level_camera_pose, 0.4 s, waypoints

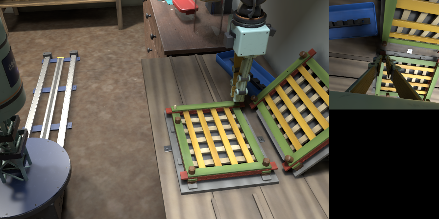R 230 626 861, 1 100 -1, 14 -1 -99, 17. Camera 706, 0 63 78, 100 1 0
R557657465501600499514499401017

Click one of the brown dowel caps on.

R557659467500600500514500401000
